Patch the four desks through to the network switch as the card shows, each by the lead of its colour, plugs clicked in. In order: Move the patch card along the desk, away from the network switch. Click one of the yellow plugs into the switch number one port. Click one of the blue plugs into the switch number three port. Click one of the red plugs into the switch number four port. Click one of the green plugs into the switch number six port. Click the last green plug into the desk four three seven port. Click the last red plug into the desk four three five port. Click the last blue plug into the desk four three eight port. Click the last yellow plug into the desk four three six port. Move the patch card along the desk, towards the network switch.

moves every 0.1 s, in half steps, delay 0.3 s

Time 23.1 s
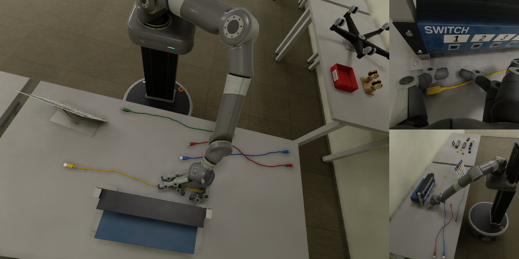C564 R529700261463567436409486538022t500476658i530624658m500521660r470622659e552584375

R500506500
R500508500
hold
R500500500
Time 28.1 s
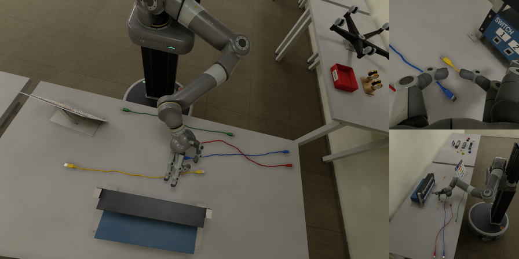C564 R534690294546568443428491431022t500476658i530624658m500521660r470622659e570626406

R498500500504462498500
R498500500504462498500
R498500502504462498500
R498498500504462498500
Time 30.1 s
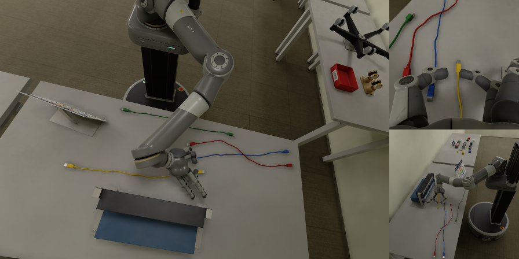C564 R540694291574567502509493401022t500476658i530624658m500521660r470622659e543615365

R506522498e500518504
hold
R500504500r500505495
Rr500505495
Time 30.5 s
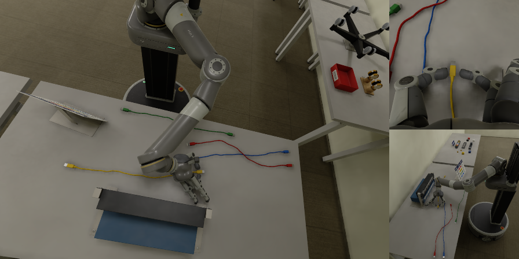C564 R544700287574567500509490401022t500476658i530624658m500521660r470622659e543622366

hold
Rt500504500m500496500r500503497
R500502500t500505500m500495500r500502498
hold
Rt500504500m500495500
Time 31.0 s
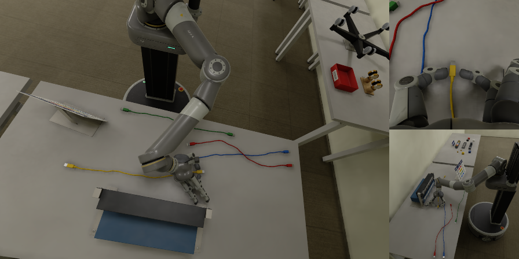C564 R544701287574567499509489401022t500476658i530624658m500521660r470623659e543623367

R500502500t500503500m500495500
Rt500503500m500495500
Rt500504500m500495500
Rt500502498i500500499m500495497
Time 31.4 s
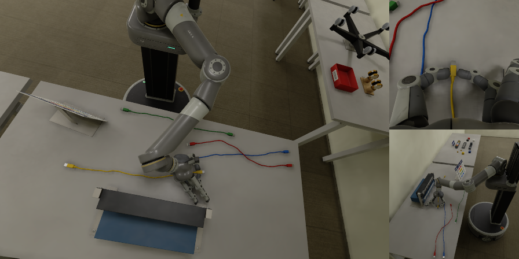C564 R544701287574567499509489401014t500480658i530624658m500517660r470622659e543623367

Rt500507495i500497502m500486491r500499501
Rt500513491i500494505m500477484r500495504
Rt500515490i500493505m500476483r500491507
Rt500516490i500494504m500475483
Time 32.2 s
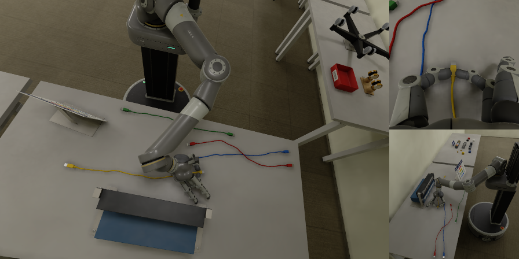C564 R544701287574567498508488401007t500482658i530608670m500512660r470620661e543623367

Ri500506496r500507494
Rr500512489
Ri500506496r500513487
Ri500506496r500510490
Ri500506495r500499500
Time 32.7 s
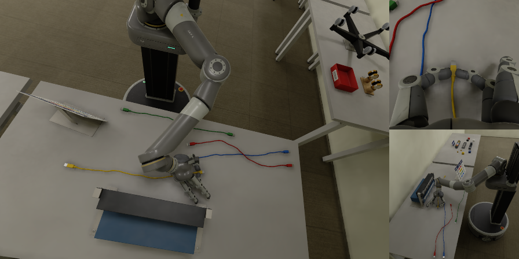C564 R544701287574567498508488401006t500483658i530609669m500512660r470620661e543623367

Ri500506495r500497503
Ri500506495r500496504
hold
hold
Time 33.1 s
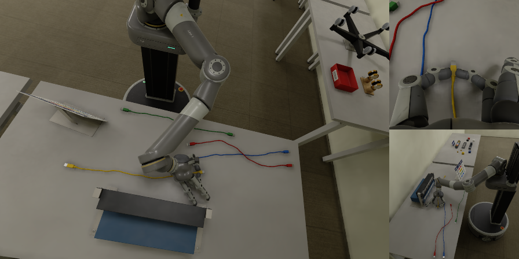C564 R544701287574567499508489401006t500483658i530616665m500513660r470630652e543623367

R500488504500504500500
R500472508500508500500
R501468514500516498500
R501478520502522500500e538492534
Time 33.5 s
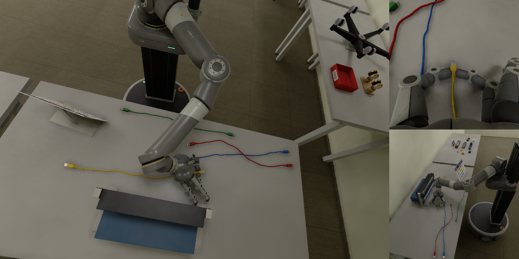C564 R544701287574567499508489401006t500483658i530620661m500513660r470625657e543623367

R501488524504528500500e545500545
R502492526502532500500e547500551
R501496524502534500500e545500553
R499496518502534500500e539500550
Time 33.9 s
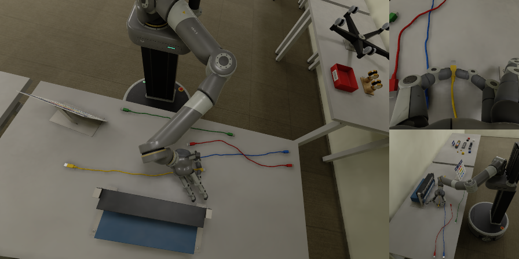C564 R544696290573567491497490401006t500483658i530621661m500512660r470624658e549620372

R497494510502534500500e535500548
R496492504502536500500
R496492496502536500500
R495490490502536500500
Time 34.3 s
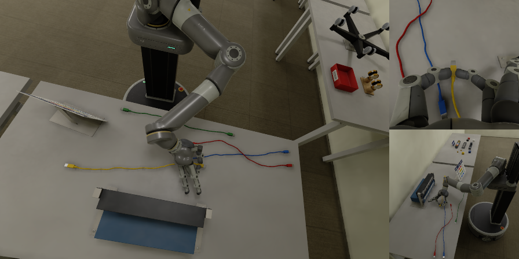C564 R544694295569567473471492405006t500483658i530621661m500512660r470624658e559619384

R493488482502536500500
R493488480502536500500e520482533
R493488476500536500500e518488533
R490488473500536500500
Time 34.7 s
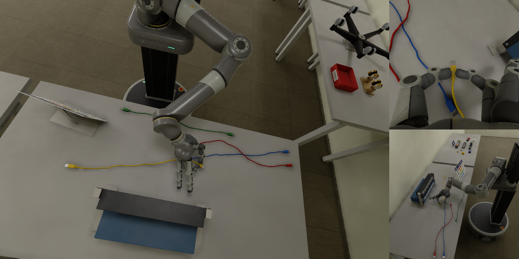C564 R542693294559568457446494416006t500483658i530621661m500512660r470624658e565616393

R490488473500536500500
R490490473500536500500
R490492473500536500500
R490494473500536500500
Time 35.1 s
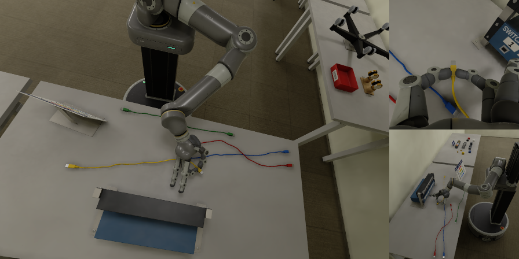C564 R540690288546568443425495434006t500483658i530621661m500512660r470624658e569612399

R490496475500536500500
R490496475500536500500e507478514
R488498475502536500500e504482508
R488500475502536500500e500478502
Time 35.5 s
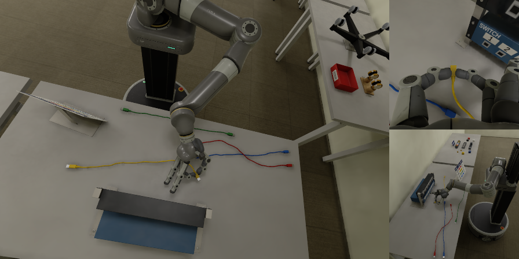C564 R538688282532568434412496454006t500483658i530621661m500512660r470624658e571607403

R488502475500536500500e498470496
R488502473500534500500e493464486
R488500471500532500500e486456475
R486504471500532500500e480454465
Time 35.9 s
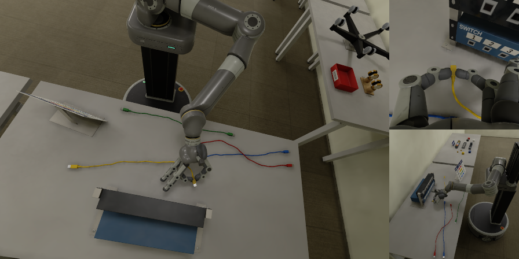C564 R534688276511569428401498483006t500483658i530621661m500512660r470624658e572602405

R488504469500528500500e473452457
R490502467500520500500e469458452
R490502469500512500500e471470458
R492502472500508500500e476480465
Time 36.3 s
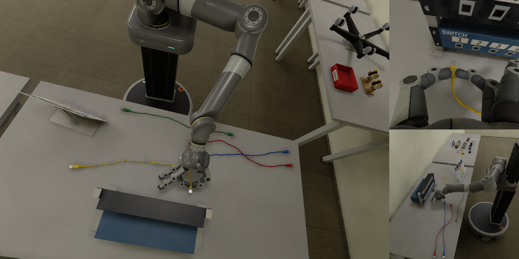C564 R531689270493569428400499509006t500483658i530621661m500512660r470624658e569593399

R497500484e485488479
Re496496494
hold
hold
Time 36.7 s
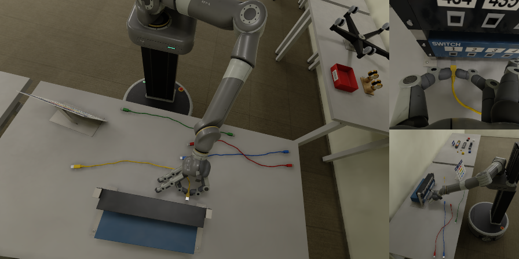C564 R529689263485568429402499520006t500483658i530621661m500512660r470624658e563586390

R498500496
R497500490
R497500490
R497500490
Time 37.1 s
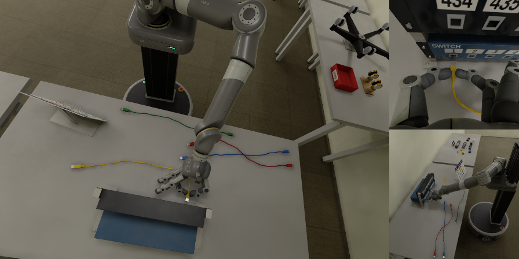C564 R529689262485568429402499520006t500483658i530621661m500512660r470624658e563586390

R499498490
R499498490
R497500490
R497500488
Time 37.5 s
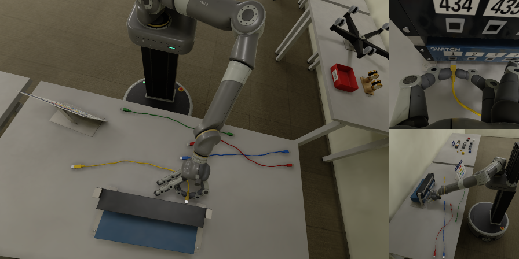C564 R528689260485568429402499520006t500483658i530621661m500512660r470624658e561585387

R497498488
R497498490
R498500492
hold
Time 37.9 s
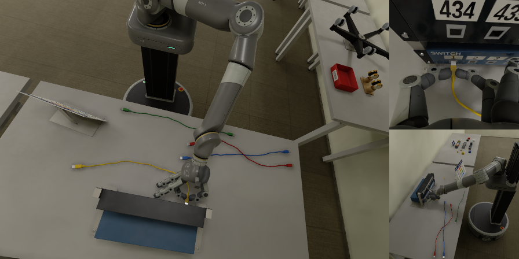C564 R528690258485569429402499520006t500483658i530621661m500512660r470624658e559584385

hold
Ri500505495
Rt500513492i500502498m500480487r500501499
R498500500t500504498i500501499m500492497
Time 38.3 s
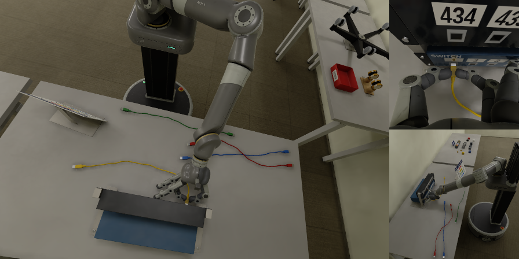C564 R528689257485569429402499520006t500483658i530621660m500512660r470624658e558584384

R498500502t500499500i500499501m500501500r500501500
R498502504t500498500m500502500
R500502506t500496500m500504500r500501499
R503502512t500496500m500504500
R503502518m500503500
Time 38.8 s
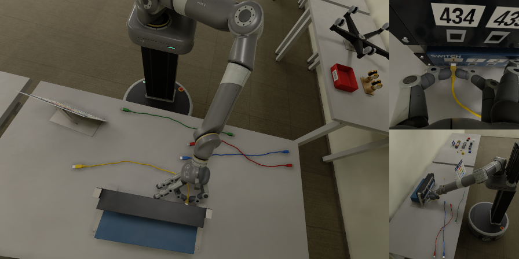C564 R528689257485568429402499520006t500482658i530621661m500512661r470623658e559584384

R505504520t500500499i500502498m500503500
R503506518t500501500i500503497m500502500
R503510514i500504497m500501500
R500510508t500501500i500505496
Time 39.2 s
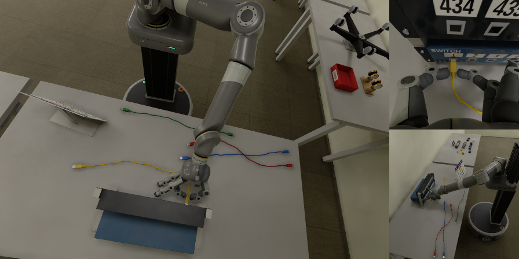C564 R528690260485569429402499520014t500479658i530620661m500516660r470623659e561585387

R500506502t500501500r500503497
R500502500
hold
Ri500502498
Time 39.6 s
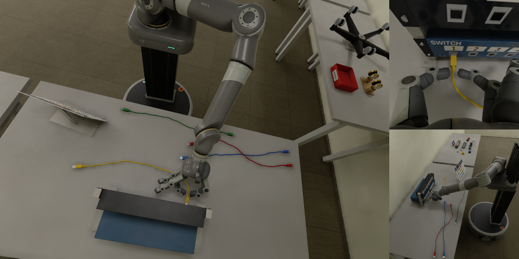C564 R529692263485569429402499520015t500480658i530624658m500518661r470622659e563588390

Rt500504500i500502498m500495500r500503498
Rt500505500
Ri500502498m500494500
Rt500504500m500494499
Rt500504500m500494500
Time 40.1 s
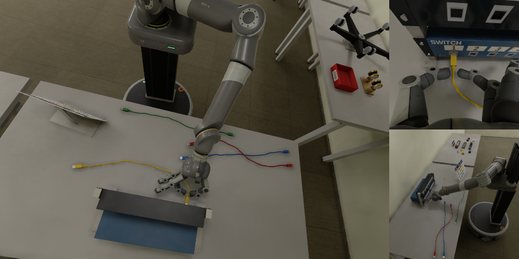C564 R529692263485569429402499520011t500482658i530623659m500516661r470623658e563588390

Rt500504500m500494500
Rt500504500m500500499
Rt500501499m500497498
Rt500504497i500501499m500492496r500497502
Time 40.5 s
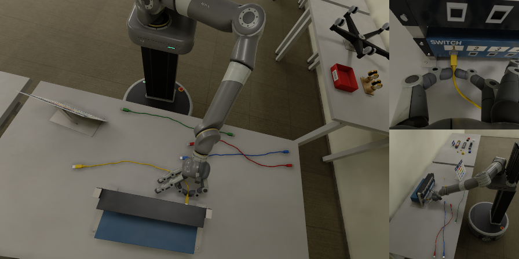C564 R529692263485569429402499520001t500486658i530622659m500510661r470625657e563588390

R500500496i500499500r500495504
R498500492r500495504
R497500488i500499500m500492496
R497500484m500491495r500497503e489494485
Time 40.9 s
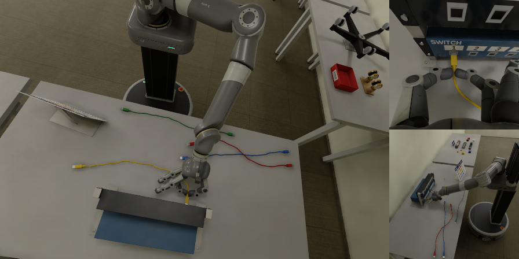C564 R529692263485569429402499520001t500486658i530622660m500510661r470623658e563588390

R497500482t500505497i500503498m500490495r500496503e487492483
R495500482t500506497m500489494r500495504e487494483
R495500482e489498485
R493500482t500507497i500502499m500487493r500496503e489498485
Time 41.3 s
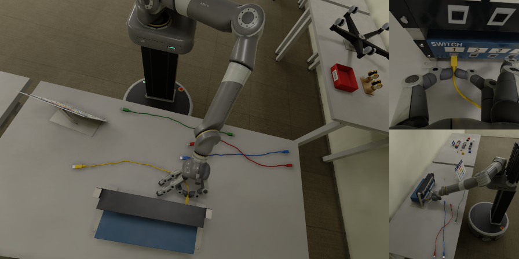C564 R529692261485568429402499520002t500486658i530615665m500511661r470619662e562588388

R493502480e487496483
R493500478i500499500m500485493r500497502e485496479
R493500478t500508497i500498502m500484492r500497502e487496483
Rt500508497i500495503r500497502e487496483
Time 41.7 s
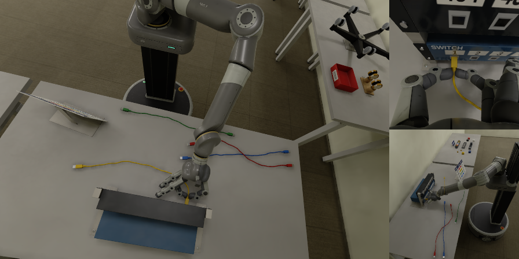C564 R529692260485569429402499520002t500486657i530617663m500511661r470614665e561587387

Ri500494504m500483491r500497502
hold
Rt500509496i500495503m500481490r500497502
hold
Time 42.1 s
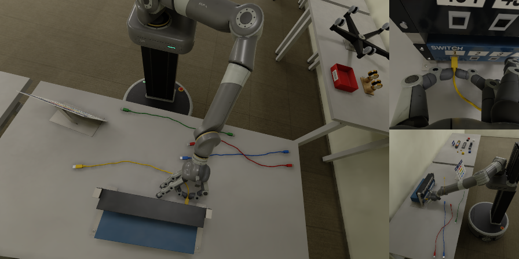C564 R529692260485569429402499520002t500486657i530614666m500512660r470611668e561587386

R493502480t500510496i500496503m500480490r500497502
R493502488t500511495i500497502m500479489
R496502496
R496502502i500497501m500478487r500497501
R496502506
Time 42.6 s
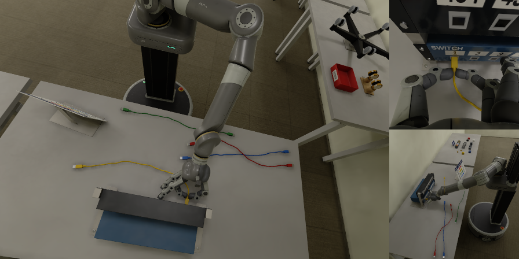C564 R529692260485569429402499520002t500486656i530608669m500512660r470608669e561587386

R498502506t500513493i500498501m500477486r500497502
R498502504t500514492i500498501m500477485
hold
Rt500515491i500497502m500476483r500497501
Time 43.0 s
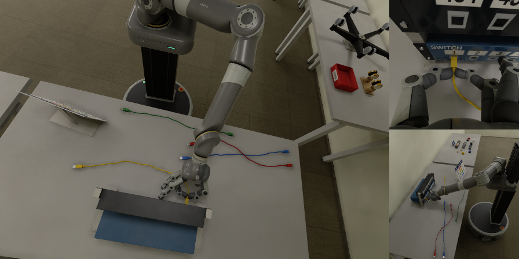C564 R529692260485568429402499520001t500486658i530604671m500510661r470604671e562588387

hold
Rt500509494i500504498m500484488r500504497
R500500504t500499498i500515491m500499495r500517490
Rt500491500i500522485m500510498r500518488
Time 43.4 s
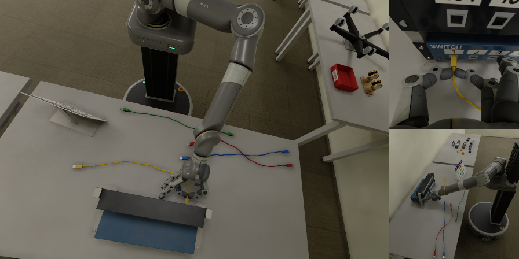C564 R529692261485568429402499520001t500486658i530602672m500510662r470602673e562588388

R500498504t500490500m500513499r500516489
Rt500490500i500510491m500513501r500510492
R500496502t500495500i500504496m500506501
R500488506500502500500t500499500m500501500
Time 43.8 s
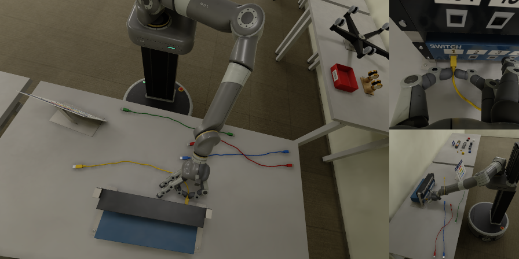C564 R529692261485569429402499520004t500484658i530615665m500511659r470615665e562587388

R503480512500504500500r500501499
R505476518500510500500m500499500
R503476524500520500500
R506482526500526500500
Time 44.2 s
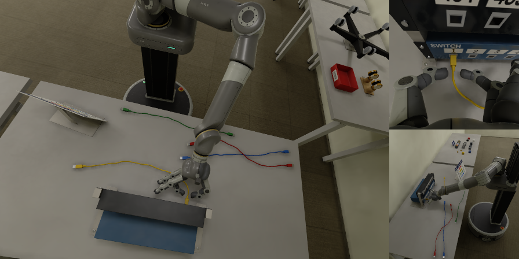C564 R529691262485569429402499520024t500475658i530624657m500523660r470624658e562586389

R507488524500530500500
R509494523500534500500r500502498
R507498524500536500500
R507504524500536500500
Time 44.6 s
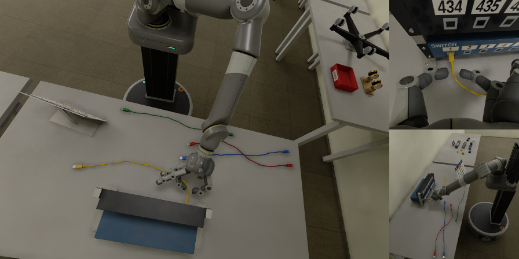C564 R530686267475568431406499533023t500476658i530624657m500522660r470623658e556571386

R507506522502536500500
R507506524502534500500
R508506528500534502500e491518481
R510504531500536502500e489520477
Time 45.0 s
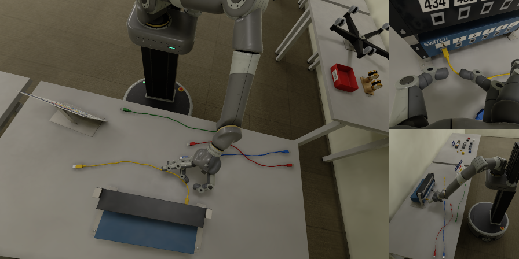C564 R531685272458568440418500557022t500476658i530624657m500522660r470623659e549566381

R510500535502536500500e487514479
R515496551502534500500e487504485
R518490565500534502500e487498489
R520488563500534502500e487500489
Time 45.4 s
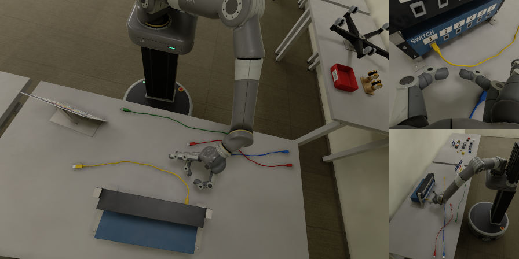C564 R533686279443568453436499577022t500476658i530624657m500522660r470623659e547569376

R517492555500536500500e485508483
R513494547500536500500e480516473
R511496543502534502500e466520462
R510498535502530502500e459524456
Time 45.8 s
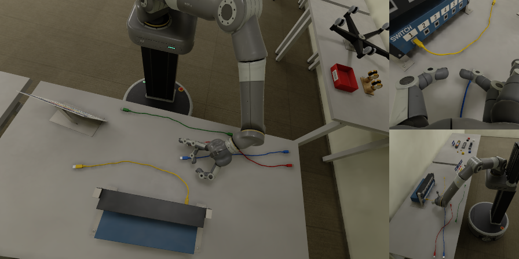C564 R536684292433568470458499591022t500476658i530624657m500522660r470623659e544569374

R508498528500526502500e459526458
R505500522500522500500e464524466
R503500516500516500500e472520474
Re485512485
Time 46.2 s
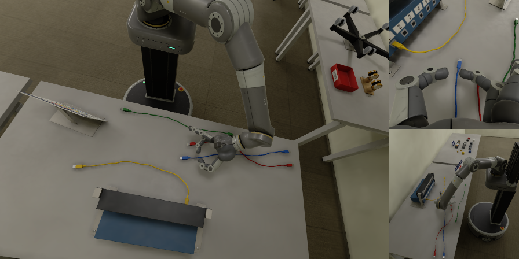C564 R539683301428568486479498598022t500476658i530624657m500522660r470623659e538572366

hold
hold
hold
R486516501504502500500e485514487
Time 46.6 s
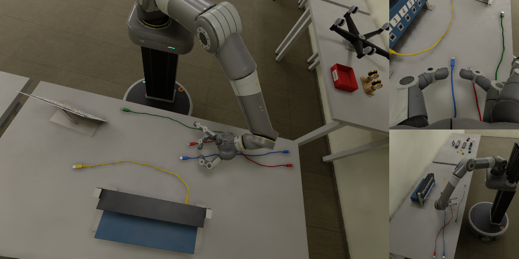C564 R540683306427568496493499600022t500476658i530624657m500522660r470623659e532576361

R472534500508502500500e470528474
R460548496510500501500e456538467
R458554498508500500500e462542466
R464554500506502500500e475536479
